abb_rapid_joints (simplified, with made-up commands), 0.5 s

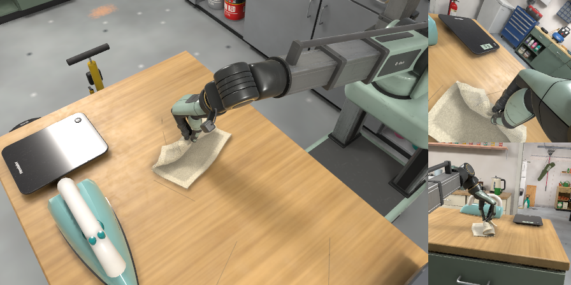R joints 5 105 128 128 -34 -89 64, 729 -152 960, 0 0 -100, 30 -95 0, 1, tips 14 36 125, 20 52 126, 3 52 126, -13 47 122. Torso joints 485. Camera 1012 311 1605, -38 -49 -78, -79 61 0
MoveAbsJ [4.6,104.8,127.6,127.6,-34.1,-89.0,63.8], v10, fine, tool0;
g_MoveTo 0.9;
Set_thumb [14.4,36.0,125.5];
Set_index [20.0,52.1,126.0];
Set_middle [3.1,51.7,126.2];
Set_ring [-12.6,46.9,121.8];
Set_torso [484.8];

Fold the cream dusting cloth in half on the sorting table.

MoveAbsJ [3.2,104.5,123.9,123.9,-34.2,-89.6,65.1], v40, fine, tool0;
g_MoveTo 0.0;
Set_thumb [16.2,55.3,119.2];
Set_index [19.5,39.3,121.7];
Set_middle [4.0,45.4,122.8];
Set_ring [-12.6,46.8,121.8];
